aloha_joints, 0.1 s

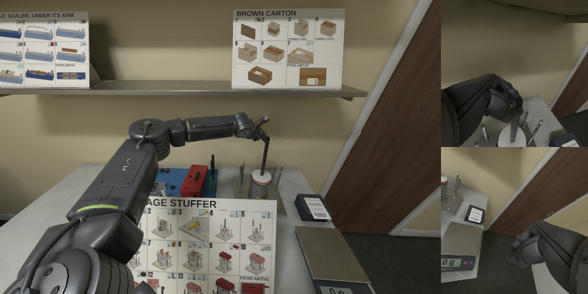R joints 112 69 -89 119 79 -81 50, 493 -270 433, 0 0 -100, 100 0 0, 0, tips 12 32 104, 16 40 105, 5 37 57, -8 34 51, -18 34 46. L joints 100 44 -103 78 66 -37 100, 725 215 372, 39 -59 -71, -83 -56 1, 9, tips 12 -27 104, 20 -48 105, 4 -48 105, -9 -36 47, -18 -35 43. Torso joints 816. Base. Head 35 32. Camera 129 51 708, 69 48 -53, 57 -82 0
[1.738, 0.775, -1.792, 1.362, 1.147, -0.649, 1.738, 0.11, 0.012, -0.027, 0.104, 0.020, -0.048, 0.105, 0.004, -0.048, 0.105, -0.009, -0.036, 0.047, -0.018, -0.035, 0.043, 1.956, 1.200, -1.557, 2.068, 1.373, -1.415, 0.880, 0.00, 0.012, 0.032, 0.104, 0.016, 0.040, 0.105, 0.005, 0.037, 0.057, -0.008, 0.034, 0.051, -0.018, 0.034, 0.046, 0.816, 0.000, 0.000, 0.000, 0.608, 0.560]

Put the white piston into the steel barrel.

[1.728, 0.775, -1.792, 1.362, 1.137, -0.642, 1.745, 0.00, 0.016, -0.048, 0.096, 0.018, -0.039, 0.101, 0.004, -0.037, 0.099, -0.009, -0.035, 0.047, -0.018, -0.034, 0.044, 1.956, 1.201, -1.557, 2.070, 1.374, -1.415, 0.880, 0.00, 0.012, 0.036, 0.102, 0.016, 0.041, 0.104, 0.005, 0.037, 0.057, -0.008, 0.034, 0.051, -0.018, 0.034, 0.046, 0.816, 0.000, 0.000, 0.000, 0.606, 0.560]
